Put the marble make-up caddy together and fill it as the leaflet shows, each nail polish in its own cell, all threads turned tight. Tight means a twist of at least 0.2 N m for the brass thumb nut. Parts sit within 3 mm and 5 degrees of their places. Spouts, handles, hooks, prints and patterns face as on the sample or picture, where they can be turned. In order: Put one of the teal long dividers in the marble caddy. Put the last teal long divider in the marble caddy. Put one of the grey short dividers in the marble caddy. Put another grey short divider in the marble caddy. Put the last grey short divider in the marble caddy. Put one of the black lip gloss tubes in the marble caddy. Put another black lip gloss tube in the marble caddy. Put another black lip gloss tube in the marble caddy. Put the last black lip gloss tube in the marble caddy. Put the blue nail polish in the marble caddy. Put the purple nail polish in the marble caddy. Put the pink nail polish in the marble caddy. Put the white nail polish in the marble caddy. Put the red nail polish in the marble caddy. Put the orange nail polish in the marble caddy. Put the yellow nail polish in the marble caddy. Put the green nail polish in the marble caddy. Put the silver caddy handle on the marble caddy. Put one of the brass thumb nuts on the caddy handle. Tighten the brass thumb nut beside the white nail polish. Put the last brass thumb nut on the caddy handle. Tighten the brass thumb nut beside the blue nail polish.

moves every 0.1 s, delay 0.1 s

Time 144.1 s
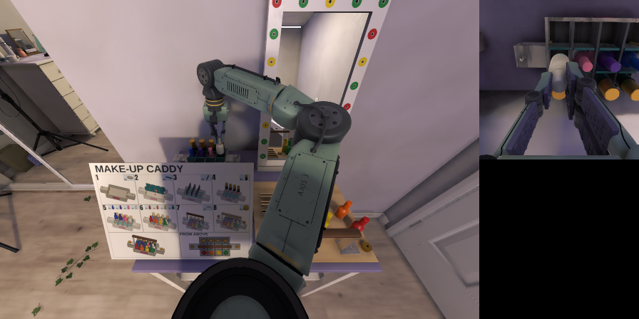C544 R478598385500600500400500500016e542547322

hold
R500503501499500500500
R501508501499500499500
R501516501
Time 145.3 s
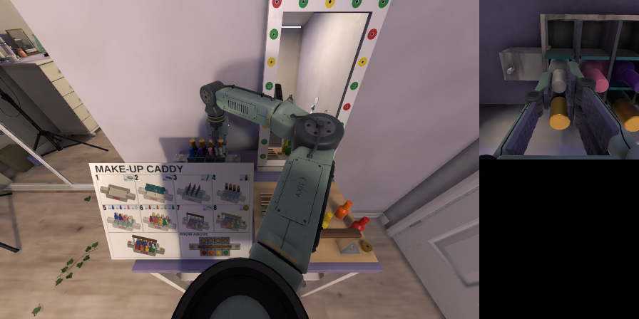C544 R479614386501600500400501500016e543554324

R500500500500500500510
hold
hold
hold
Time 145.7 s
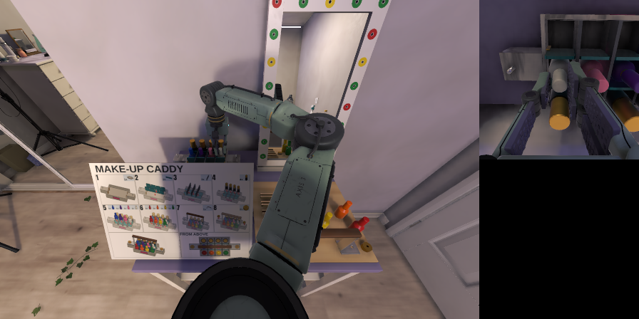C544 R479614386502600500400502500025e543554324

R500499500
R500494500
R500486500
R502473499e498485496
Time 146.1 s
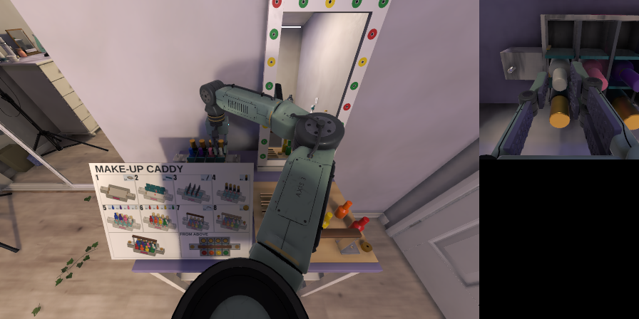C544 R478613386501600500400501500026e543554324

R507463495e501480492
R520465486e515482484
R534476477e530487475
R543490471e540493468
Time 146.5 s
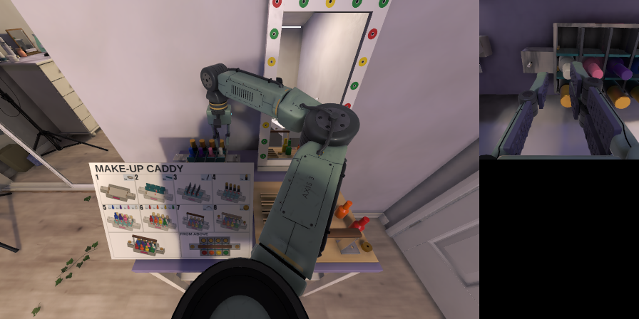C544 R484599382502600500400502500026e545547320

R547499467e543498464
R548504466e542501461
R549504467e539503459
R548504468e535504458
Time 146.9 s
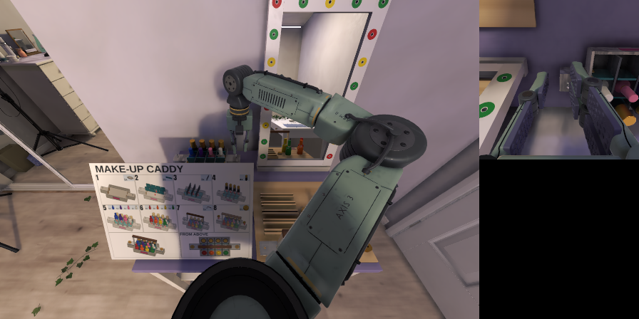C544 R503599369501600500400501500026e562546306

R548504468e533505456
R548505467e531506454
R548505467e528507452
R548505467499500500500e524508452
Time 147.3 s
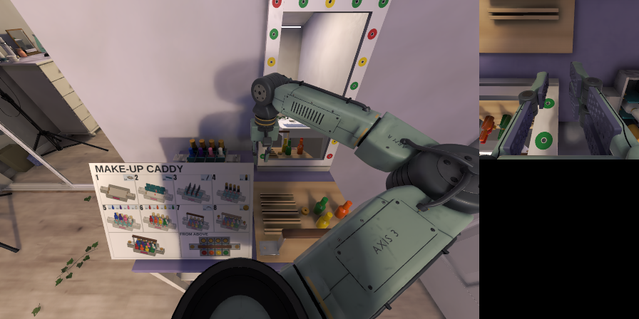C544 R522600356501600500400501500026e576548288

R547504467e521509451
R547504468e517508451
R547504467e514509450
R547504468e511511451
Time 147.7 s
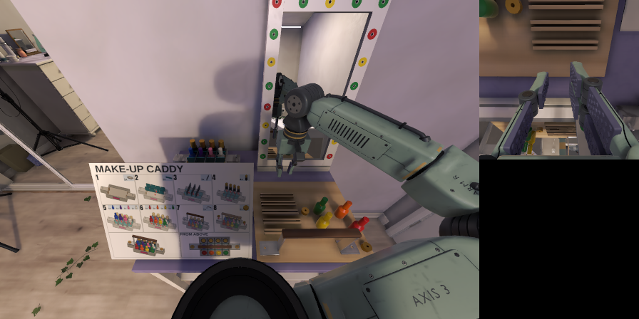C544 R542602343501600500400501500026e585551268

R547503468500500500500e508512452
R548504468e505512452
R547504468e502511455
R547504468499500500500e500511457
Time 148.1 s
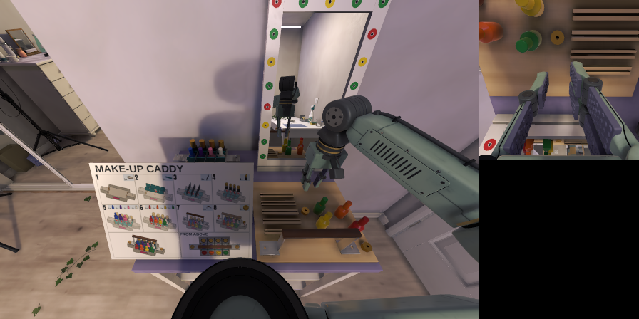C544 R561603330501600501400501500026e589556247

R547503468e498511460
R547504467e495507461
R547504467e490494461
R544503470e489490466
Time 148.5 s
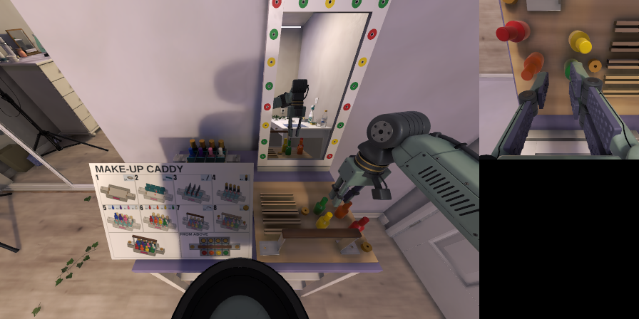C544 R580605317500600500400500499026e588561230

R539502474e492497474
R528502481500500500500e496504485
R519502488e497502490
R508501494e499502497
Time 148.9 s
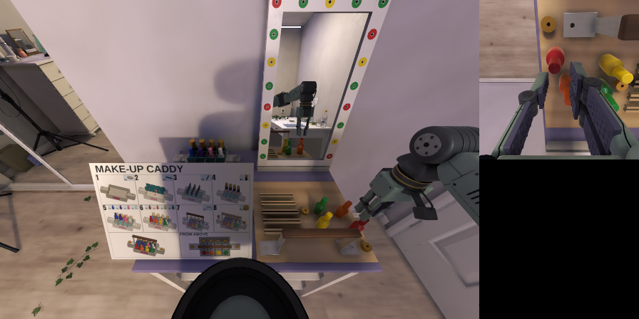C544 R595606307500600500400500499026e585559219

Re500501499
hold
hold
R500505501
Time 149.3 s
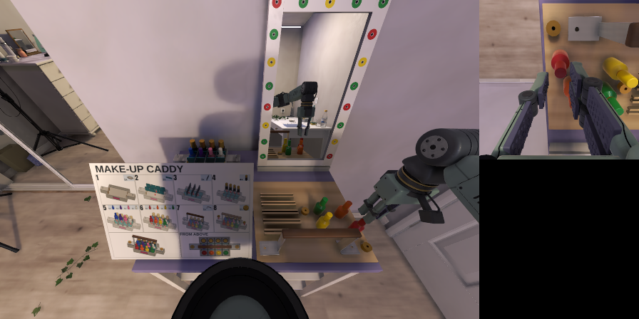C544 R596606306500600500400500500026e584560218

R500510501
R500517500
R500520500501500500500
R499519500e500508497
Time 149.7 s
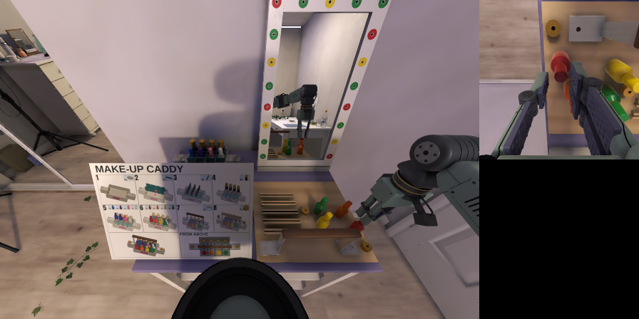C544 R596611306500600500400500500026e585562218

R500513500
R500507500
hold
hold
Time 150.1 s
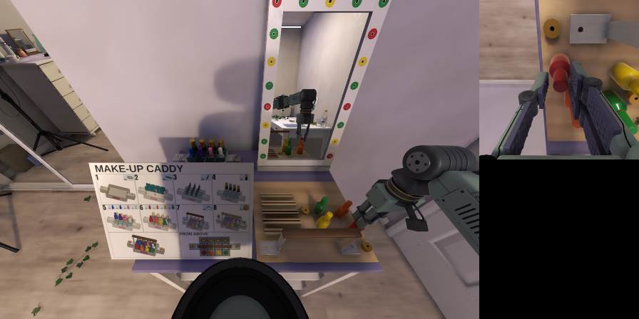C544 R596615307500600501400500500026e585564217

hold
R500500500500500500485
hold
hold
hold
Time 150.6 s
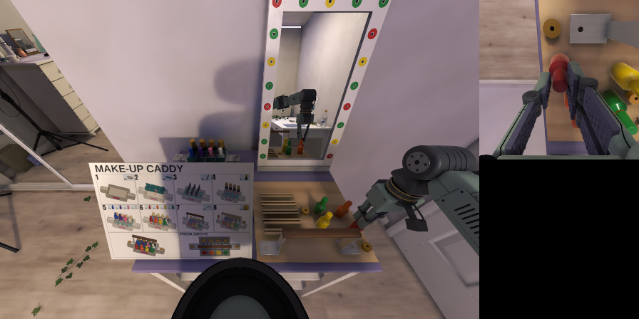C544 R596615307500600501400500500017e585564217

hold
hold
R500496500
R500490500
